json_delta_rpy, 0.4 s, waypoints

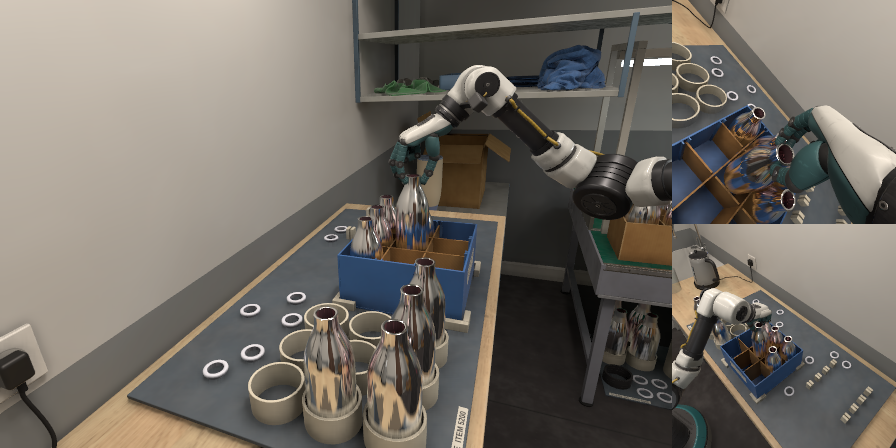R 533 -531 1181, 11 1 -99, 99 4 11, 26, tips 14 25 124, 23 65 125, 6 67 125, -10 43 56, -22 42 51. Base. Camera 607 330 1409, 11 -93 -36, -99 -9 -5

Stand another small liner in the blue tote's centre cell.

{"arm": {"position": {"x": 0.1, "y": 0.1, "z": -63.6}, "rotation": {"roll": 0.1, "pitch": 0.0, "yaw": 0.0}, "grip": 0.11, "thumb": {"thumb_x": 0.9, "thumb_y": 18.0, "thumb_z": -5.0}, "index": {"index_x": -0.5, "index_y": -8.6, "index_z": -2.9}, "middle": {"middle_x": -0.1, "middle_y": -8.7, "middle_z": -3.1}, "ring": {"ring_x": -0.1, "ring_y": 0.2, "ring_z": -0.1}, "little": {"little_x": 0.3, "little_y": 0.0, "little_z": -0.1}}, "base": {"forward": -0.2, "left": -0.2, "turn_left": 0.0}}
